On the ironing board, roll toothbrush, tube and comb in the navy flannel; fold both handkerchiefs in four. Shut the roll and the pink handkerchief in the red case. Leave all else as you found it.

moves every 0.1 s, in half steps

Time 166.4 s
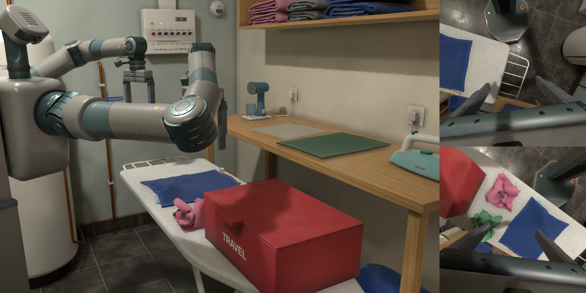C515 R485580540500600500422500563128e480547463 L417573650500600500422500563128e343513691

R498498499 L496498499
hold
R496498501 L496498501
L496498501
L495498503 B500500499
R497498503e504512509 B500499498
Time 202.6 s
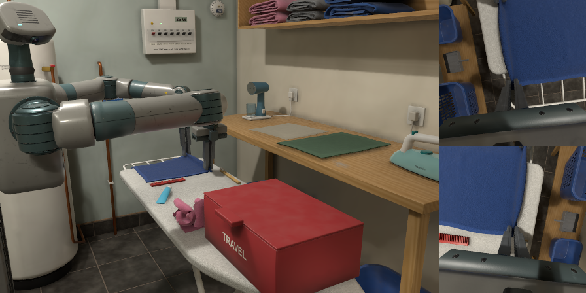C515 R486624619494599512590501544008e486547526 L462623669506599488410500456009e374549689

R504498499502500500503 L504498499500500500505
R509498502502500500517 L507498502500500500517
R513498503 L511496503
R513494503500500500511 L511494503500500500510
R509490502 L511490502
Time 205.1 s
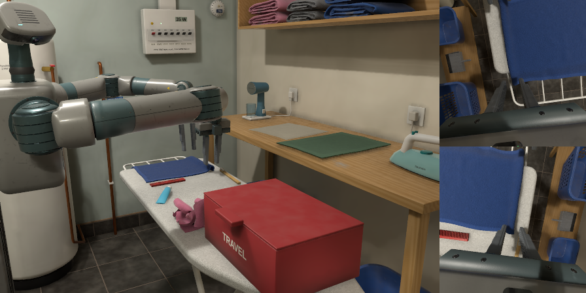C515 R490618620494599512590500544036e485545527 L465618669506599487410499456036e376547688

R501482494 L496478491501508498503
R502470491 L494462485501514498500
R505460488500500498497 L493450479504518499500
R509460486e500474498 L491448469505526497500
R512464481498500499500 L490452459505534497500
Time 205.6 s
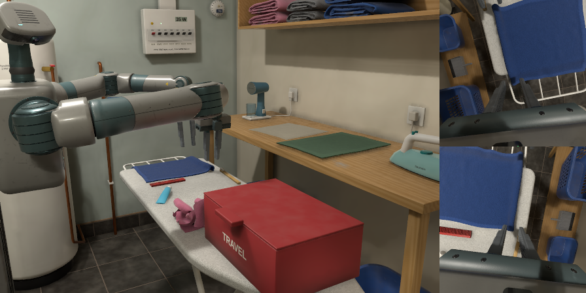C515 R490613619494599512590500544033e485542526 L464612667506599488406501465039e376544688

R513478478498500499500 L488468449505540497500
R513486478496502499500 L488480443504542499503
R515494478 L489490437504542499500
R517496477496502499500 L490492432504542499500
R519498475495502497500 L490494426504542499500
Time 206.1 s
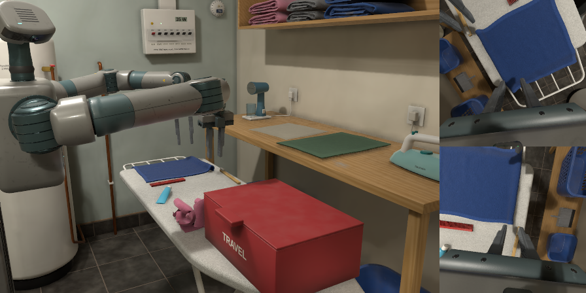C515 R494610615495599510590500543033e486539524 L462608656504599490400504492042e377542687

R519498475 L491494422504542499500e533490484
R518498473497502497500 L491496418504542499500
R518498473498502499500 L492496416504544499503
R518498473498504499500 L491496412504544499500
R519498475496504499500 L493496409504544499500
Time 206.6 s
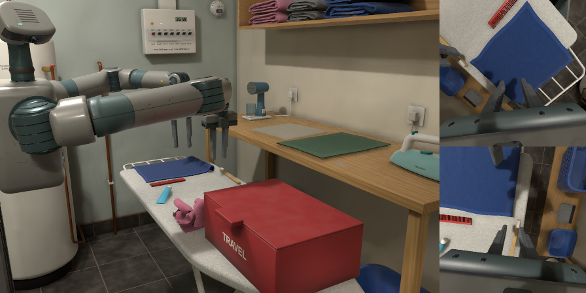C515 R497610610497600507591500542033e487538521 L460607641503600492402504521045e383540685

R519498475 L492496407506542499500
R519498475496502499500 L492498407506542499500
R519498475498502499500 L490498408504542499500
R519498475497502497500 L490498408504542501503
R519498475497502497500 L489498410504542501500
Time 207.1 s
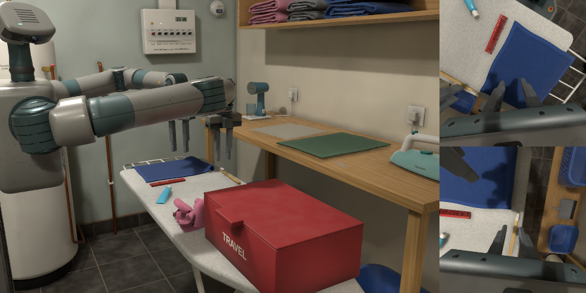C515 R501611606498600505592500540033e488538518 L459607623501600495413504549045e391539679

R517498475495502497500 L488498408504542499500
R515498478496504499500 L487496411504542499500e551492463
R515498478 L485498411504542499500e550490461
R514500480498504499500 L483502414504542499500
R514504480498502499500 L481508414502540500500
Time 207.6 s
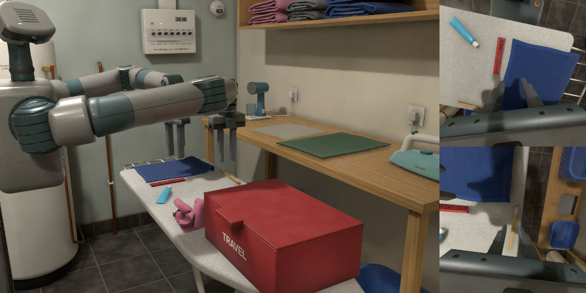C515 R505611602499600502592500538033e489538517 L456607606501600498430502572048e402537672

R512510481498502499500 L478518417502538500500
R510516483498502499500 L477530421502536501500
R509520486498502499500 L477536429502532501500
R507520488498502499500 L479536437502528501500
R504516491 L482530451500522500500
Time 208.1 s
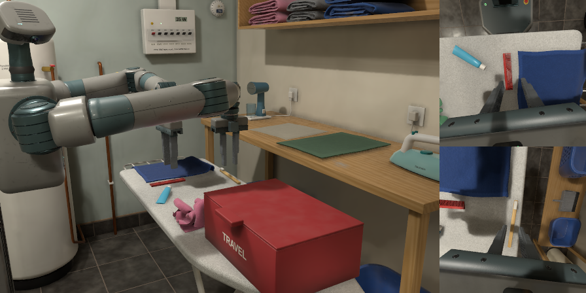C515 R507614599499600501593500537033e489539515 L453613591500600500449500586048e410540664

R502512493 L485522464500516500500
L490512478
hold
hold
hold
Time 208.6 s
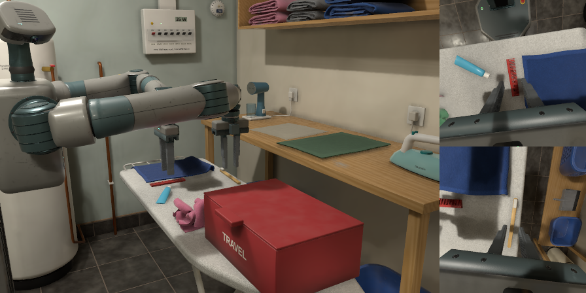C515 R508616598500600500593500537033e489540515 L451616586500600500456500590048e413542662

R498498499
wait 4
R496498501
hold
hold
R498502499 L498502500
R498506499 L498506500500500500497
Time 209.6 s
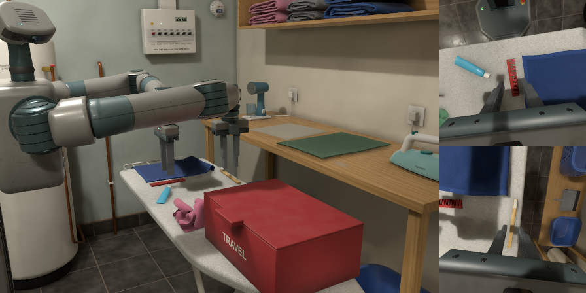C515 R508616598500600500593500537033e489540515 L451616586500600500456500590048e413542662

R498512500 L498514500
R498518500 L496520501
R499526502 L496526501
R496530501500498498500 L496530501
R496530501 L496530501
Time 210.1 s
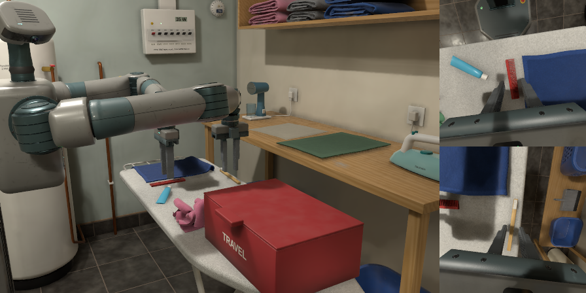C515 R508620599500600500593500537033e489542516 L451620587500600500456500590045e413545662

R496528501 L496528501502500500497
R498522500 L496522501
R498516500 L498516500
L498508499
hold
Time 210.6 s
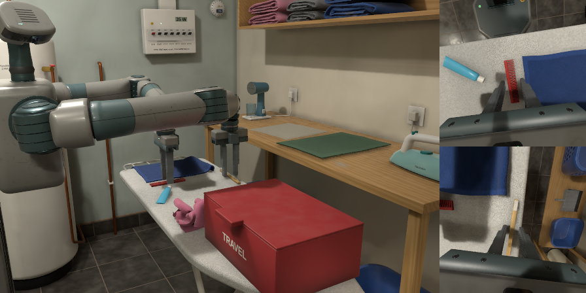C515 R507624599500600500593500538033e489545516 L450624587500600500456500590042e413548662

hold
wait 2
R500500498 L498500500
R500502498
L498502500
R498502499
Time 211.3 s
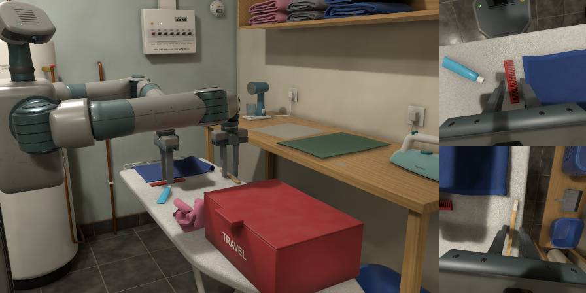C515 R507625599500600500593500538033e489545516 L450625587500600500456500590042e413548662

R498502499 L500502498
hold
hold
L498500499
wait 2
R498498499500500500496 L498498499500500500496
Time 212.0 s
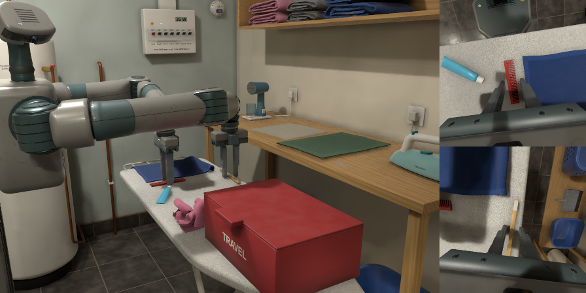C515 R507625599500600500593500538033e489546516 L450625587500600500456500590042e413548662

hold
R498496499500500500496 L498496499500500500496
hold
R498496499500500500496 L500496498500500500496
hold
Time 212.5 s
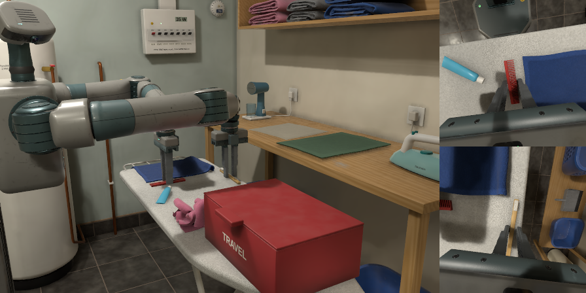C515 R507625599500600500593500538021e489545516 L450625587500600500456500590030e413548662

R498498499500500500496 L500498500500500500496
hold
R498498499500500500496 L498500500500500500496
hold
R500498498500500500496 L498498499500500500496
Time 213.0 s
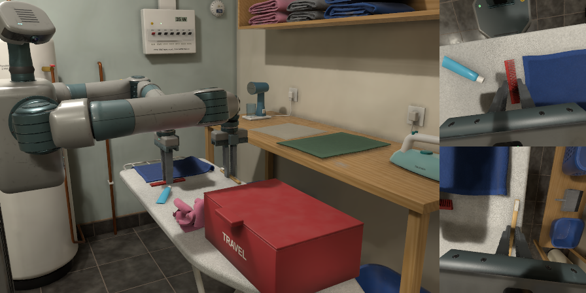C515 R507625599500600500593500538013e489545516 L450625587500600500456500590026e413548662

L498498499500500500505
hold
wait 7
R498492499 L498494499
R498486499 L498486499500498500500
R498474499 L498474499
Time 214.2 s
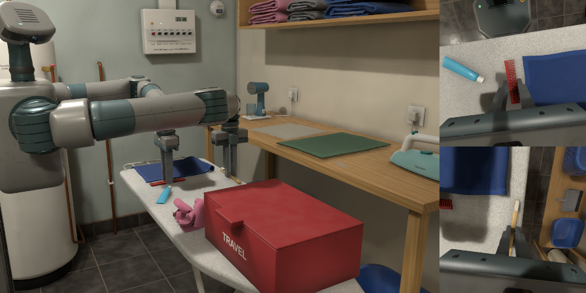C515 R507625599500600500593500538012e489545516 L450625587500600500456500590026e413548662

R498464499500498500500 L498466500500494500500
R496460499 L496462501500488500500
R495460497 L497462503500480500500
R493466496 L496468507500472500500
R492474494 L495474512500466500500
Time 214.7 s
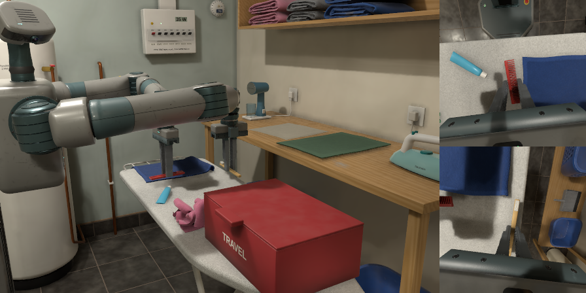C515 R507618599500600500592500538012e489542516 L450618587500600500447500585026e412544663

R491480490 L492478518500462500500
R489482488 L492482525500460500500
R487484487500498500500 L489484529500460500500
R484486485 L488488534500458500500
R484490483 L486488536502458500500
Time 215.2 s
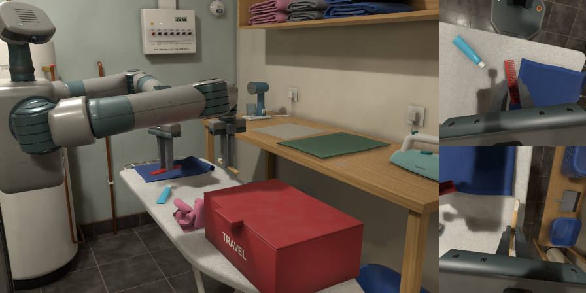C515 R505615597500600500592500539012e490539513 L449615592500600500427500568026e408542667

R483492481 L487490538502458500500
R483492481 L487492538502460500500e469490526
R481492482 L487494538500460500500
R481492482 L487494538500460500500
R481492482500498500500 L487494538500458500500
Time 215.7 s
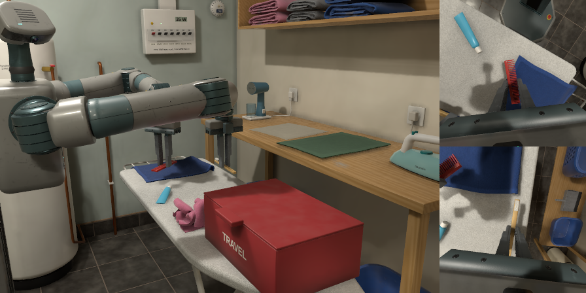C515 R502614594500600500592500539012e491538509 L446614600500600500411500545026e402540672

R483494481 L487496538500458500500
R484494483 L487498538500458500500
R484494483500498500500 L487500538500458500500
R484494483 L485502541500460500500
R484494483500498500500 L484502543502460500500
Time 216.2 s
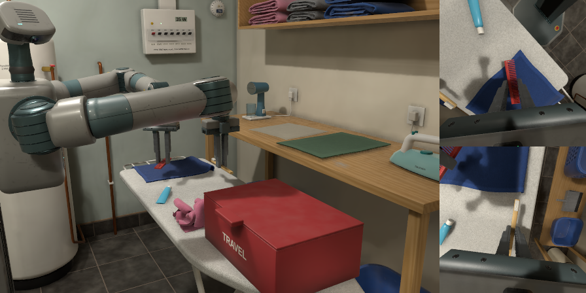C515 R499613591500600500592500540012e492537506 L444613607500600500402500520026e395540677

R482496484 L484504545502460500500
R482496484500498500500 L484504545502458500500
R480496484 L484506545500458500500e460502524
R479496482500498502500 L484506543500458500500
R479496482500498502500 L485508541500458500500
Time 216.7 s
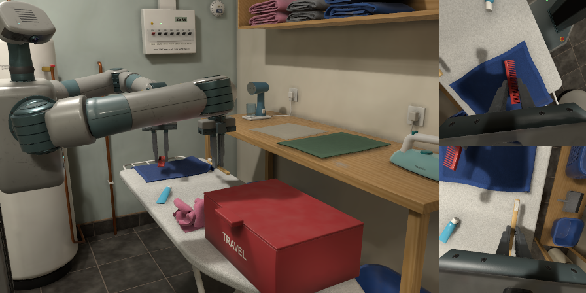C515 R496612588500600500591500541012e492536503 L441615617500600500401500489026e387541682

R477496483 L486510534500458500500
R475496481500498500500 L489512529500460500500
R471496482500496500500 L491516523500462500500
R469498481 L492522518500466500500
R467498481 L495528512500476500500
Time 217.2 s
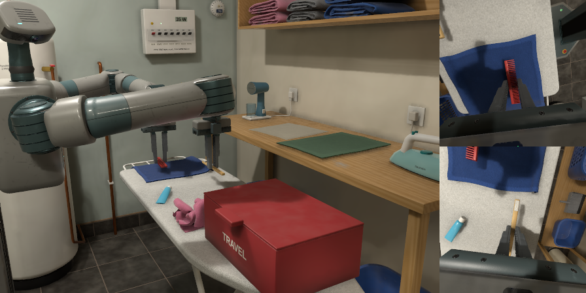C515 R491612585500600500590500543012e493536500 L439618623500600500407500463026e382543685

R469498483500498500500 L495534505502484500500
R474498486 L496532501
R481498490500498500500 L496526501
R488498493 L498514499500498500500
hold
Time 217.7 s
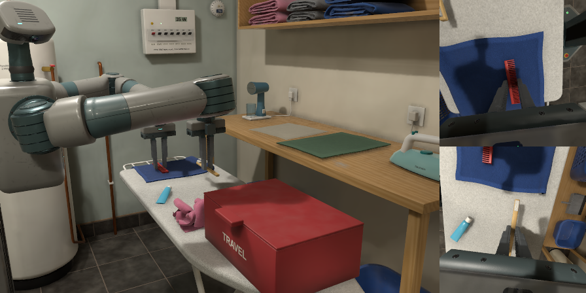C515 R486612582500600500590500544012e493535498 L439623624500600501410500456026e381546686

hold
hold
hold
L500498498500500500512
hold
hold
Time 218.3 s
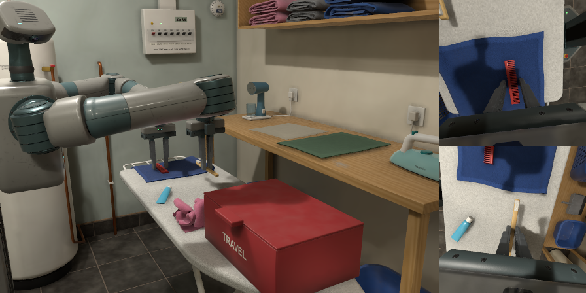C515 R486612582500600500590500544012e493535498 L439624624500600500410500456038e381547686

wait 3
L498490499
R498498499 L498482499498500499500
R494498499 L498468499
R490498500 L498458499495500497500e485478506
R483498504e497496513 L491448504493500496500
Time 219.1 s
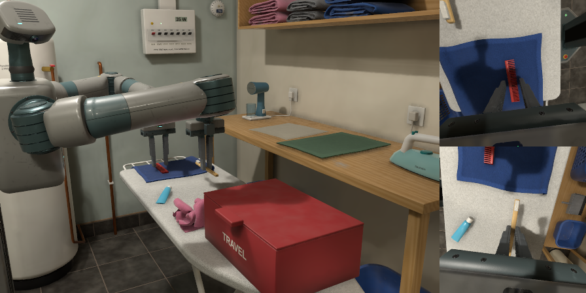C515 R485612582500600500590500544012e493535498 L438620624500600499410500456038e380545686

R475498508 L484444512488500493497
R468496514 L473448525486500493500
R463496519 L465458535486500493500
R462496521 L459468545488500495500
R462498521 L456476548488500495500
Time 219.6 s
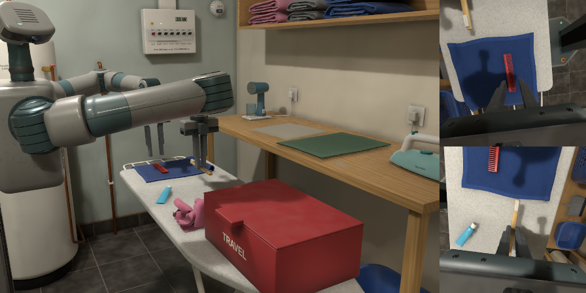C515 R480612585500600500590500544012e492534502 L434611630505599490410500456035e366542691

R462498521 L454480550490500494500
R462498523 L452482549491500496497
R462496523 L452484549491500496500
R461496526 L454486550491498496500
R459496528 L453488551489498497500e406510510
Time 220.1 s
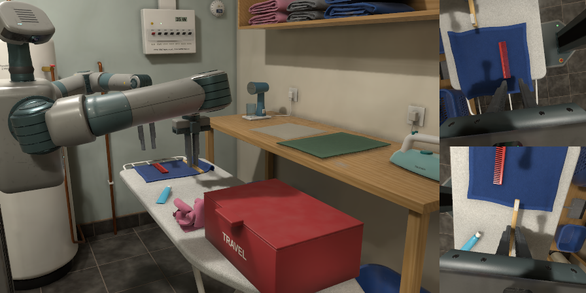C515 R473612591500600500590500544012e491534508 L425608640508598484410500456032e347544696

R456498531 L452490549488500495500e405510506
R453498534 L454490546488500495500e408510504
R448498539 L455494542490500494497e416512500
R446498542 L456494539493500496500e423512498
R445500544 L459496535493500496500e435512495
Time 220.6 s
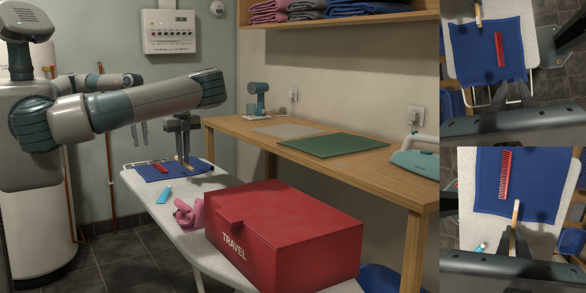C515 R463611598500600500590500544012e488533517 L416607649512596476410500455029e329546696

R445500546 L462496530493500498500e443510495
R444502549 L463498527493500498500e449508494
R444504549 L465498525
R446504548 L467498524495500497500
R446504548 L470496522495500497500
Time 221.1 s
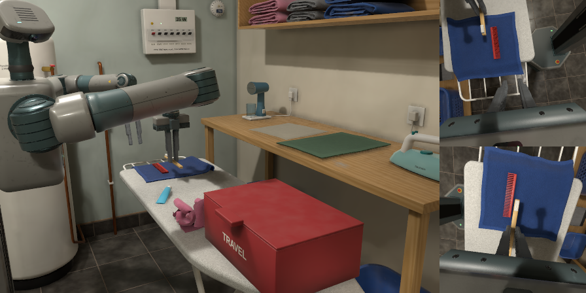C515 R454612607500600500590500544012e483533529 L409607655514595472410500456029e317548695

R448506548 L472496519495500497497
R446508550 L473496517495500497500
R448510550 L475498514495500497500
R450516549 L480498511493500498500
R455522546 L485498506493500498500
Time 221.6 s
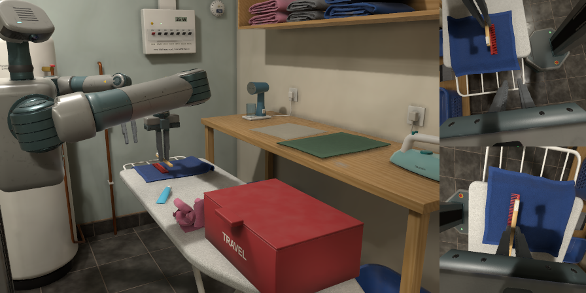C515 R444614617500600500590500544012e476535541 L404606659516594469410500456026e309549693

R465532535
R477538524
R487536513
R493530506
R494518501
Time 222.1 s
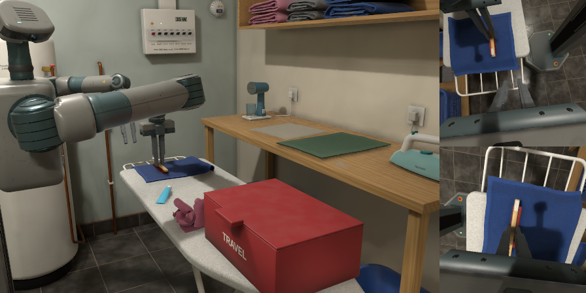C515 R438621624500600500590500544012e473540547 L403606660517593466410500456026e308549693

hold
R498502499
hold
hold
L500498498
R500500498500500500510
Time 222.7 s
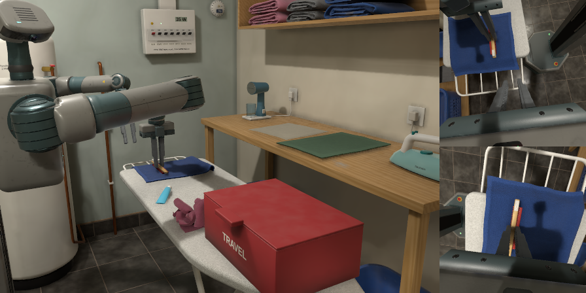C515 R438622624500600500590500544012e472540547 L403606660517593466410500456026e307549693

hold
R499498496
hold
hold
hold
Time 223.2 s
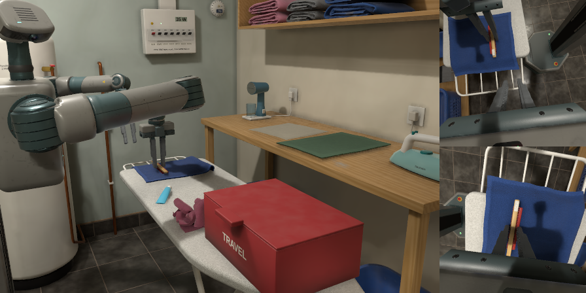C515 R438622624500600500590500544022e472540547 L403606660517593466410500456026e308549693

hold
R500498498
hold
R501498498
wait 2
R499488496
R499478496
R499460496
R500448490500502500506
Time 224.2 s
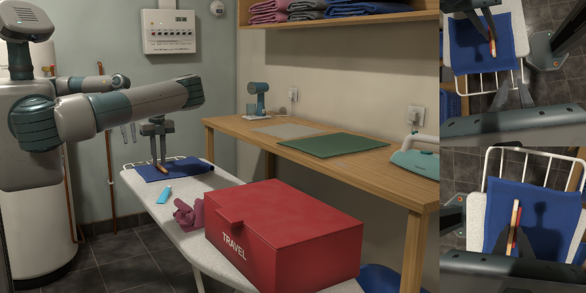C515 R438620624500600500590500544022e473539547 L403606660517593466410500456026e307549693

R503444470500510500500
R510448448500518500505
R516460428500524500500
R519470415500524502504e536468434
R519478409499522502500e537474429
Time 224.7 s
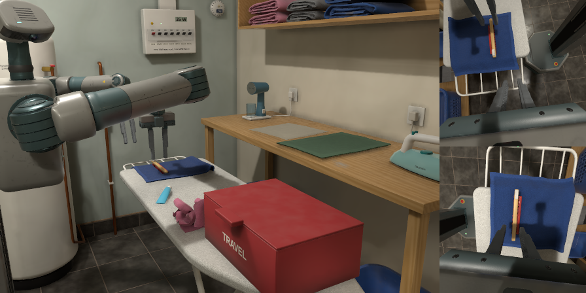C515 R440611615500600500594500534037e477532539 L403606660517593466410500456026e307549693

R519484407498520500503
R519488407498518500500
R521490407498518500504
R521492407498518500500
R520494405498518500500
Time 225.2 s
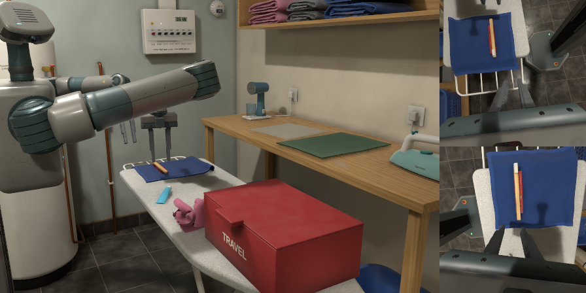C515 R444609599500600500597500523044e484528523 L403606660517593466410500456026e307550693

R518496405500520500500
R518498405500520500503
R518498405500522500500
R517500407498522500500
R517502407498522500500
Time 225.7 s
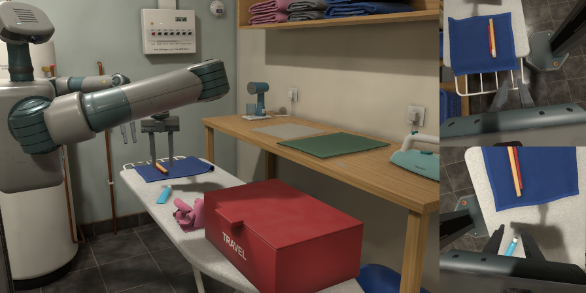C515 R448608579500600500600500508047e490527506 L403606660517593466410500456026e307550693

R516504406498520500500e516494412
R516506406500522500500
R517508407500524500503
R515516418500524500500
R513522435498520500500
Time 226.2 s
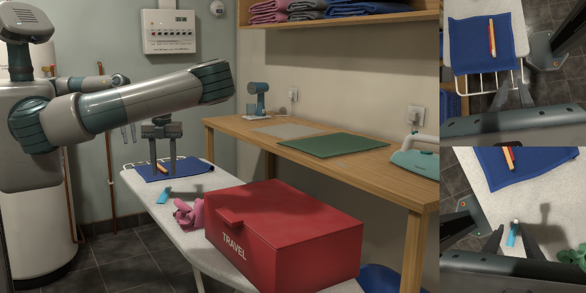C515 R451610561500600500600500492050e492527488 L403606660517593466410500456026e307550693

R510528454498514500500
R506528474498510500500
R501520485
R501510494500502500500
hold
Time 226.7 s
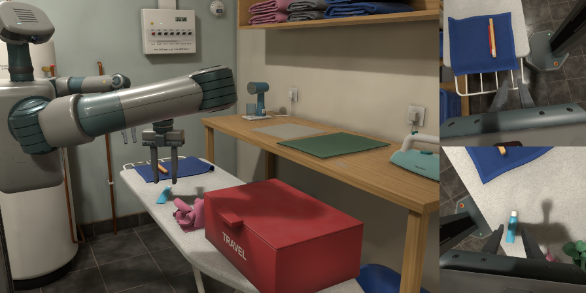C515 R453615555500600500599500485050e493530483 L403606660517593466410500456026e307550693

R499500496
hold
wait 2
R500502498
R500508498
R500514500
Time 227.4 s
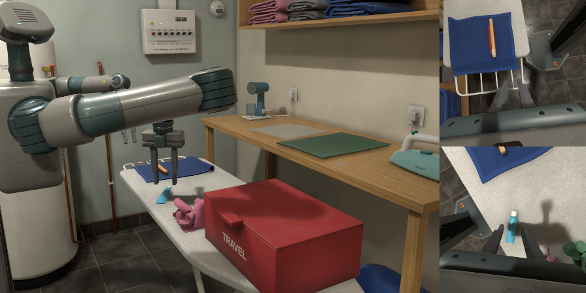C515 R453616555500600500599500485050e493530483 L403606660517593466410500456026e307550693

R500522500500500500497
R498528500
R498534500
R498532499502500500500
R498530499
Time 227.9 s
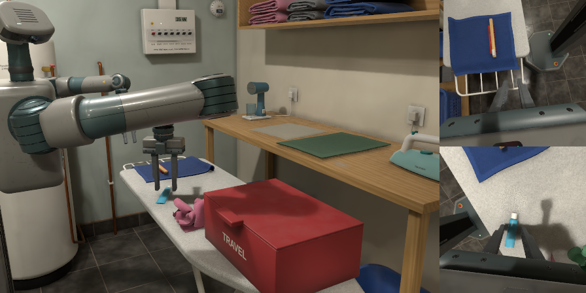C515 R453621556499600499599500485047e494535484 L403606660517593466410500456026e307550693

R500524498
R500518498
hold
hold
hold
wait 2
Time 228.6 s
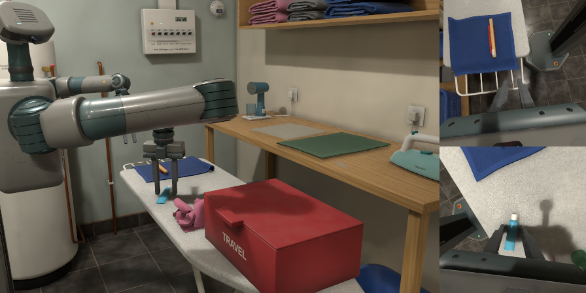C515 R453624556500600500599500485047e494537484 L403606660517593466410500456026e307550693

R498500499500500500497
hold
R500498498500500500497
R500498498e500494500
R500498498500500500497
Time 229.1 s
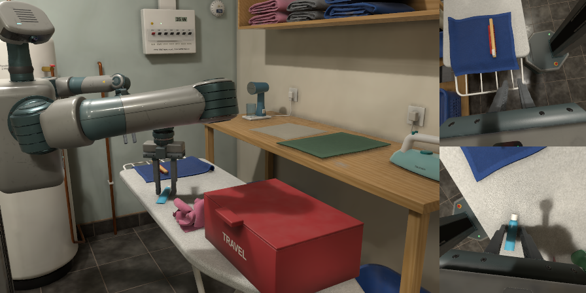C515 R453625556500600500599500485038e494537485 L403606660517593466410500456026e307550693

hold
R500498498500500500497
hold
R499498496502500500497
hold
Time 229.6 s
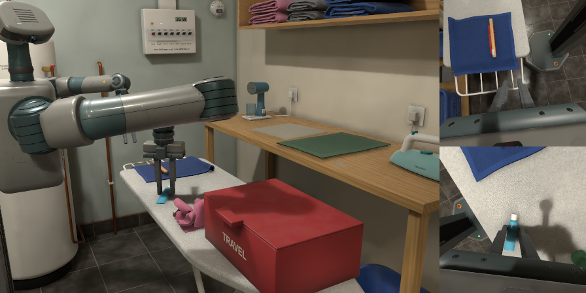C515 R453624556500600500599500485032e494536485 L403606660517593466410500456026e307550693

R497498497500500500497
hold
R500500498500500500497
hold
R500500498500500500497
hold
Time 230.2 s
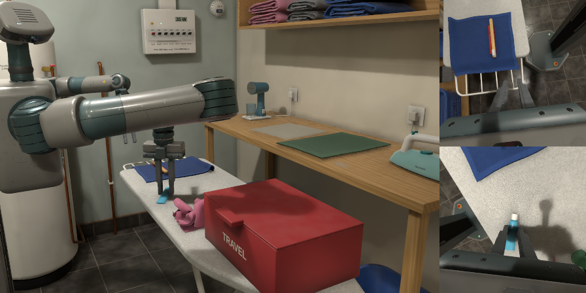C515 R453624556500600500599500485026e494536485 L403606660517593466410500456026e307550693

R500498498500500500497
hold
R500498498502500500497
hold
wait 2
R500490498
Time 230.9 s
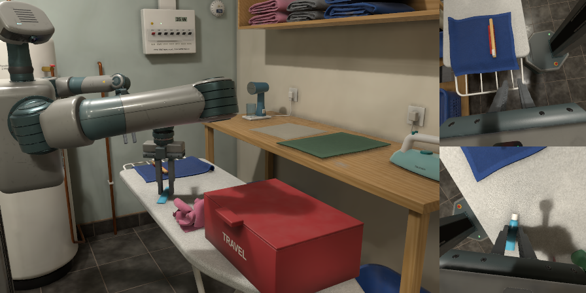C515 R453624556500600501599500485025e494536484 L403606660517593466410500456026e307550693

R500480498500500498500
R498464499500498498500
R497452503500496498500
R494448520500488500500
R493452541500480500500
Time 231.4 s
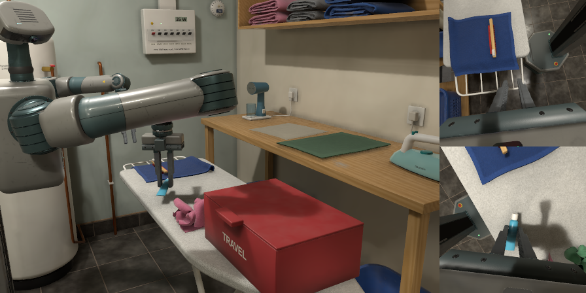C515 R452618557500600500599500487025e494532485 L403606660517593466410500456026e307550693

R490462560500476500500
R489472573500476500500e489482575
R488478579500478500500e488486579
R489484581500480500500e486488579
R489486581500482500500e484496580
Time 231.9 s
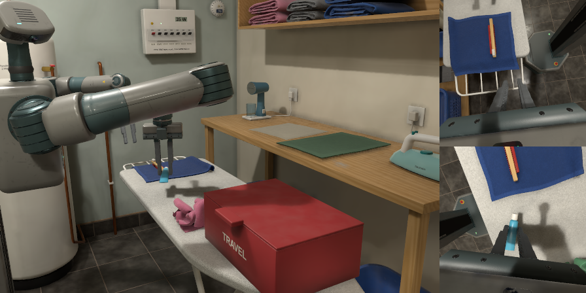C515 R450612573500600500600500504025e492528498 L403606660517593466410500456026e307550693

R489490583502482500500
R489490583502482500500
R489492583502482500500
R489494583500482500500
R489496583500482500500
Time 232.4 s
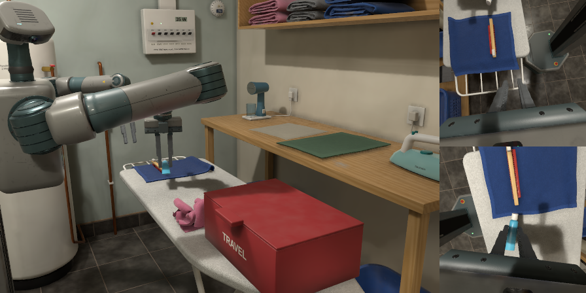C515 R449611589500600499599500516025e488529514 L403606660517593466410500456026e307550693

R491498582502482500500
R491500582502484500500
R493502582502484500500
R492502584502484500500
R493504584502484500500
